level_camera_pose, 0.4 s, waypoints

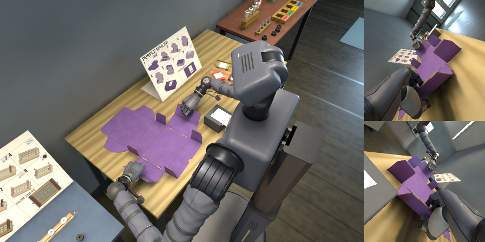R 20 1113 929, -39 91 -13, -50 -33 -80, 0, tips 18 34 107, 20 48 106, 7 44 66, -10 41 60, -21 39 53. L -207 1112 570, -4 91 40, -51 33 -80, 0, tips 18 -34 107, 20 -48 106, 6 -43 67, -10 -41 61, -21 -40 54. Base. Camera 1161, 0 78 63, 100 0 0
R505778482461591487450467420000t500500500i500500500m500500500r500500500l500500500 L448778393496591540449533420000t500500500i500500500m500500500r500500500l500500500 B500500500

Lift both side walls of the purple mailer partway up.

R504773480461591487450467420000t502515490i503486489m500501496r500502496l500501498 L449773395495591540449533420000t502484489i504515488m500500497r500499497l500499498 B500500499
